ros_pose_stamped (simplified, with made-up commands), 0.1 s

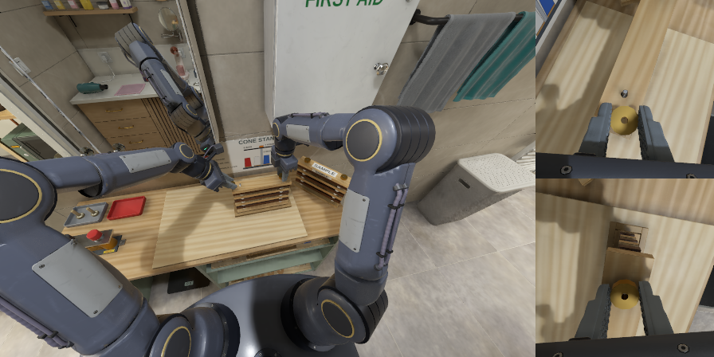R 499 -168 208, 0 0 -100, -96 -27 0, 27. L 489 32 221, 15 -55 -82, -96 -27 0, 25. Base. Camera 49 -16 743, 63 -13 -76, -20 -98 0
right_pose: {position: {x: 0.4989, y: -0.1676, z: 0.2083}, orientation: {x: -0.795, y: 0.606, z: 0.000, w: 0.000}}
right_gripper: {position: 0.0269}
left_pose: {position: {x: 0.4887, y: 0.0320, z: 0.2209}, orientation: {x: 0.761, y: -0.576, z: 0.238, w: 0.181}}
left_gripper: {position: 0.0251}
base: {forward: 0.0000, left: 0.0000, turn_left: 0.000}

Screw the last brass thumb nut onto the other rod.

right_pose: {position: {x: 0.4990, y: -0.1674, z: 0.2052}, orientation: {x: -0.795, y: 0.606, z: 0.000, w: 0.000}}
right_gripper: {position: 0.0183}
left_pose: {position: {x: 0.4886, y: 0.0321, z: 0.2211}, orientation: {x: 0.761, y: -0.576, z: 0.238, w: 0.181}}
left_gripper: {position: 0.0173}
